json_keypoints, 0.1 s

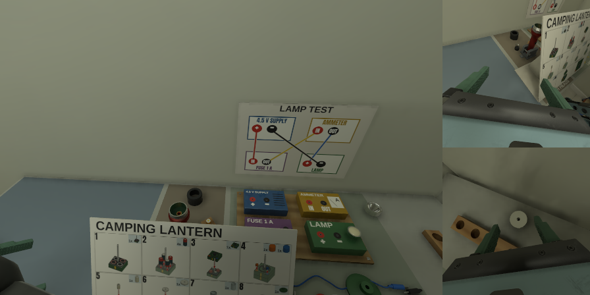R 546 -617 73, 48 -40 -78, -63 -78 1, 72. L 201 448 199, 76 -37 -53, -45 -89 -4, 110. Base. Camera 135 27 628, 77 25 -58, 31 -95 0
{"right": {"points": [489.1, -568.7, 167.1, 575.4, -580.9, 72.6, 517.2, -652.7, 73.9]}, "left": {"points": [109.4, 491.6, 263.0, 171.5, 389.6, 196.9, 230.4, 505.5, 201.5]}, "base": [0.0, 0.0, 0.000]}

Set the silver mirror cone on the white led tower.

{"right": {"points": [489.5, -568.4, 167.2, 575.8, -580.7, 72.7, 517.6, -652.5, 74.0]}, "left": {"points": [109.4, 491.5, 262.9, 171.6, 389.6, 196.9, 230.5, 505.4, 201.4]}, "base": [0.0, 0.2, 0.000]}
